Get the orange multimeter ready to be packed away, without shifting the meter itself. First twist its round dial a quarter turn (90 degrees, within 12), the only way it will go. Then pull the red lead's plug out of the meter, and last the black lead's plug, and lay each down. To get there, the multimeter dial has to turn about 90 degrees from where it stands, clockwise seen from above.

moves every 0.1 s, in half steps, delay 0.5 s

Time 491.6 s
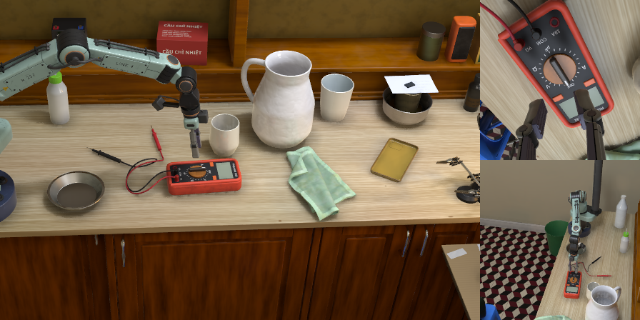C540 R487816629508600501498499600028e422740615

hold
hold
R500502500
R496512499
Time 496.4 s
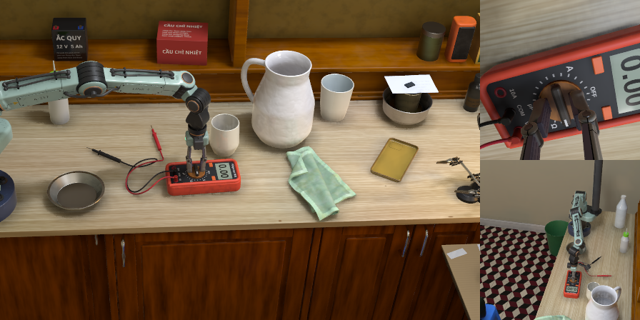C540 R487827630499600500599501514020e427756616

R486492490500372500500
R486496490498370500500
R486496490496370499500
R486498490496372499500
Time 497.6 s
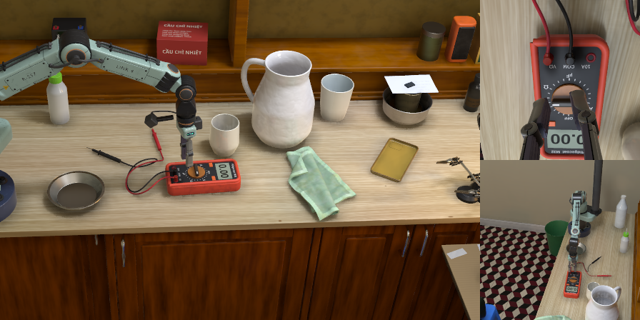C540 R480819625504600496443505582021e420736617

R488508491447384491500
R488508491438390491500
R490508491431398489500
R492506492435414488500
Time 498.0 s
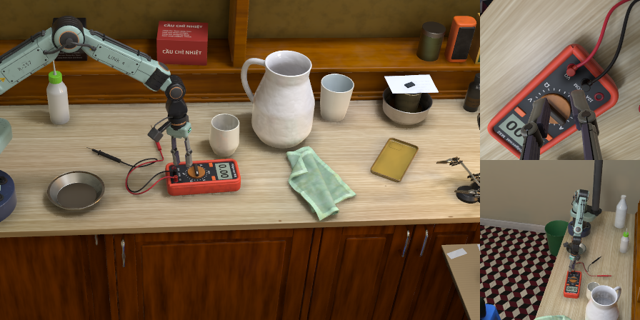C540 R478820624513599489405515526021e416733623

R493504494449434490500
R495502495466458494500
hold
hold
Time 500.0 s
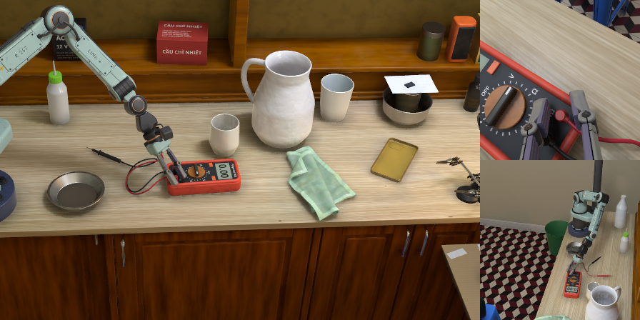C540 R475830620551577462441500419021e405741650

R500504500501500502490
R500504500500500500490
hold
R498504500500500500488
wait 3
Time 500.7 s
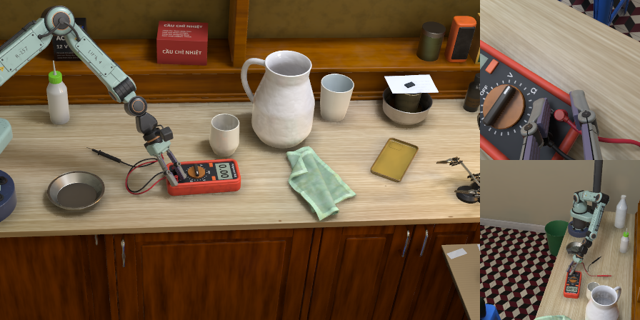C540 R475830620551578463441500419015e406741650

hold
R500504500503500505500
R500502500506500510500
R500502500509500513500
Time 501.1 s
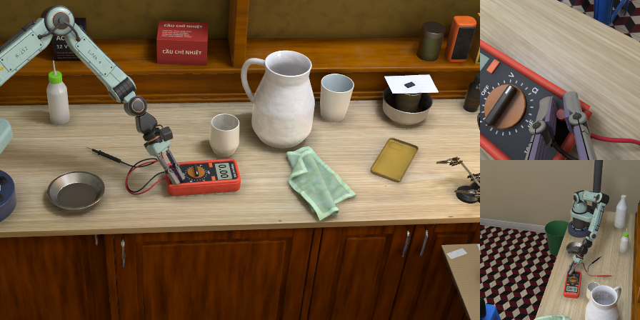C540 R475830621551577462441500419008e405741650

R500502498511500515500
R500502498511500515500
R500502500509500513500
R500502500
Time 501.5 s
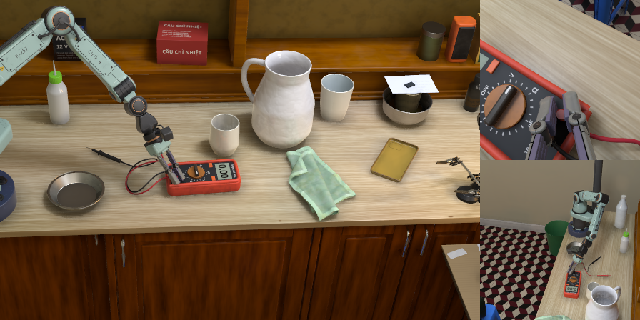C540 R475830620550579463441500420007e406740649

hold
R500502500501500502500
hold
hold
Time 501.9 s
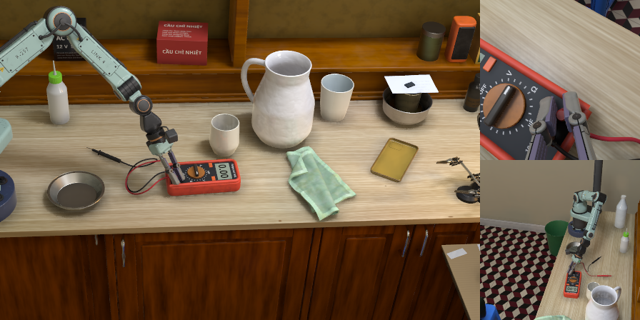C540 R475830620544584468441500420008e407739646

R500502500505500505500
R500502500508500510500
R500504500511500515500
R500502500511500515500
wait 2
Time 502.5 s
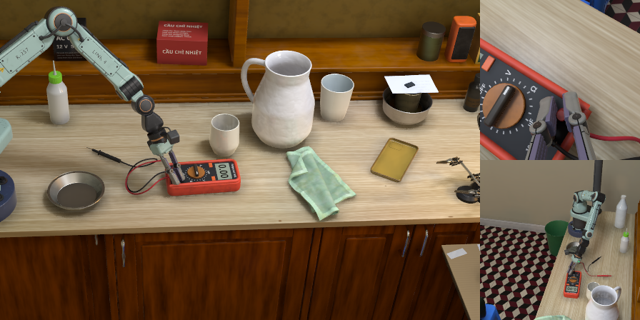C540 R475830620542585469441500420007e408738644

hold
R500502500501500502513
hold
hold
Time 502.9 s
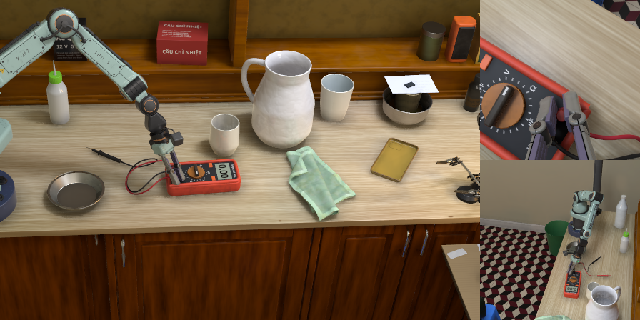C540 R475830620535590474440500420008e410737641

hold
hold
R500500500
R500496500
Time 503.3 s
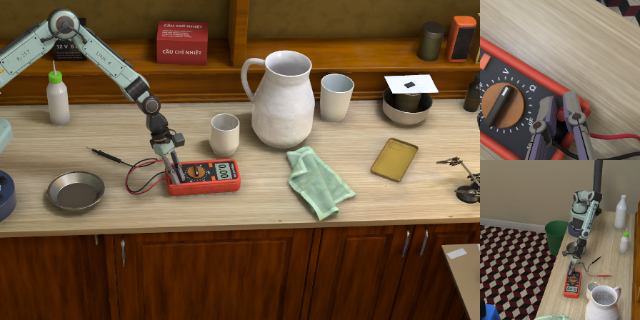C540 R475830620534590474440500420009e411737640

R498496500506500510500
R498496500514500520500
R498498500520500528500
R500498500525498533500
R500500500526498535500
R499500498525500533500
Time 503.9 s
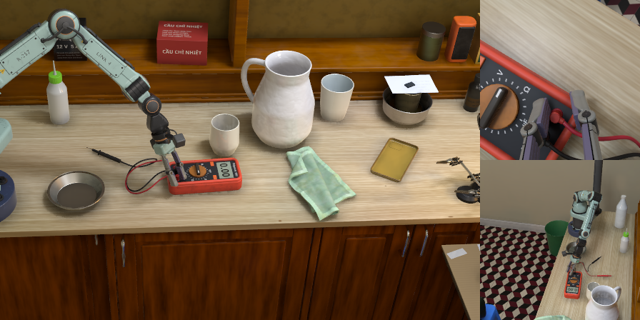C540 R475830620534591475440500420021e411737640

R498506500520500528500
R500510500516500520500
hold
R500504500505500505500
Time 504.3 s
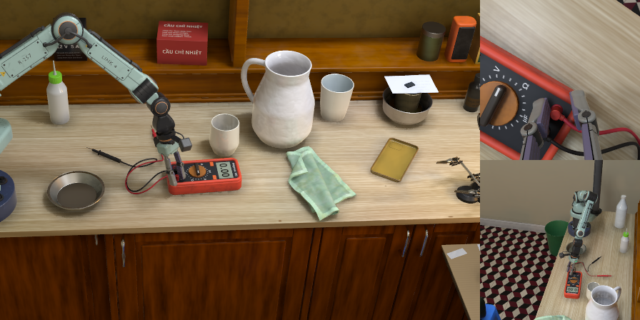C540 R475830620517598487441500419021e416737630

hold
hold
hold
R498504500498500500490
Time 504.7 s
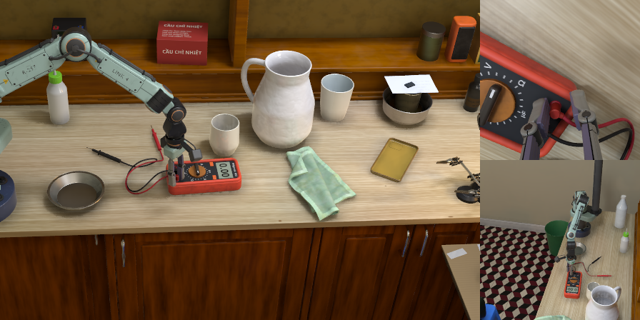C540 R475831620501600499441500419021e421741622

R498504500498500500490
R500504500500500500490
hold
R500504500500500500489
hold
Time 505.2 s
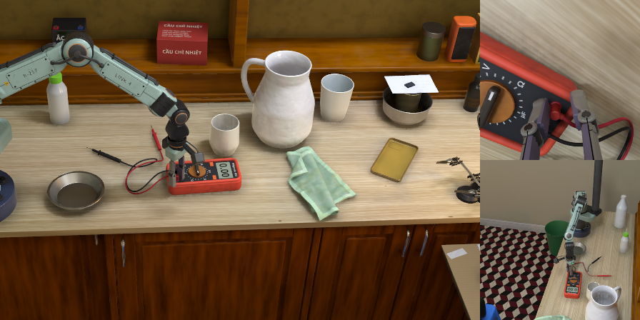C540 R475831620500600500441500419021e421741621

hold
hold
R500504502500500502500
R500502500503500505500
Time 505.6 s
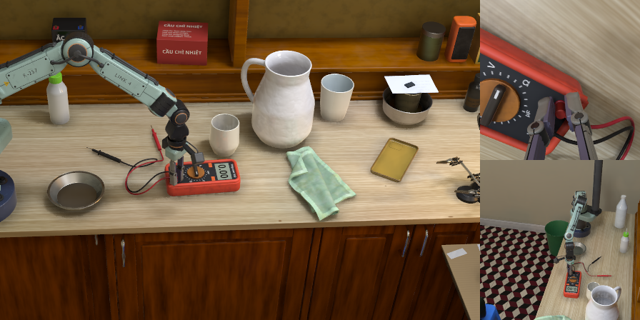C540 R475831620500600500441500419011e421741621

R500502500504500507500
R500502500508500510500
R500502500506500508500
R500504500505500505500
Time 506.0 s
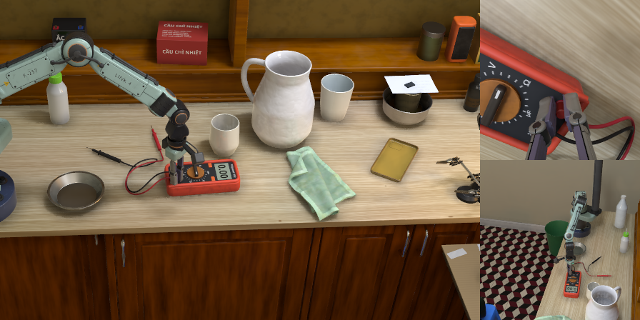C540 R475831620500600500441500419008e421741621

hold
hold
hold
R500498502
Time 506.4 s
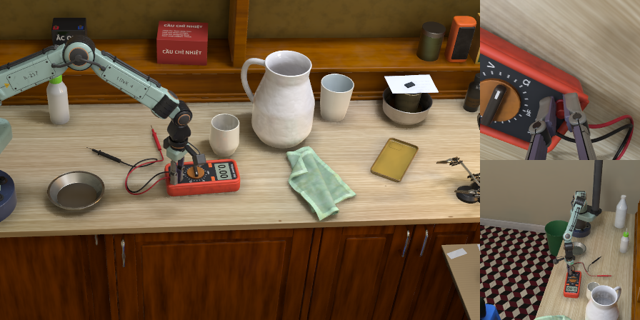C540 R475830620496600503441500419008e422742619

R498488501
R498474500
R495462495498496500500
R483466484497484497500
R468478472498470493500
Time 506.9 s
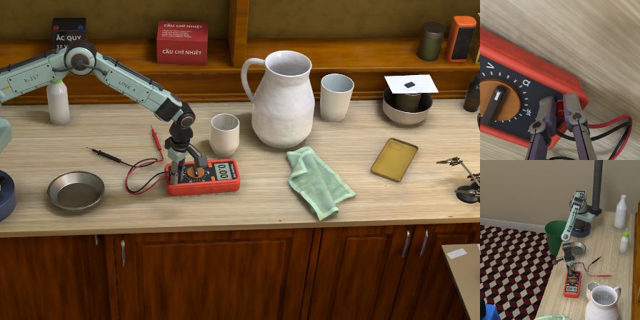C540 R475830620493600505441500419008e423743617

R458490461498462493500
R457500459496460493500
R462522462496464493500
R468544470498470493500
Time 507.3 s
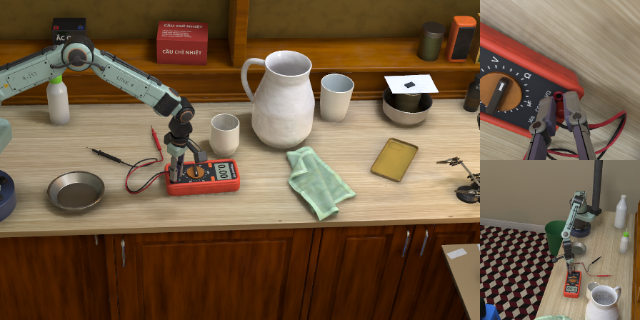C540 R474826619494600504442500418008e422741617

R480564481499482496500
R490570491
R496560499
R498540500
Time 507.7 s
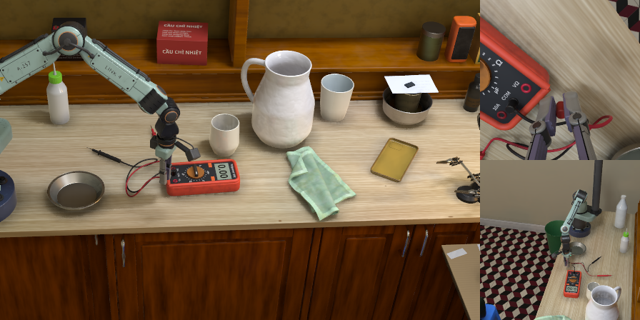C540 R466825612498600501465500406008e417733621

R500520500
R500508500
hold
hold
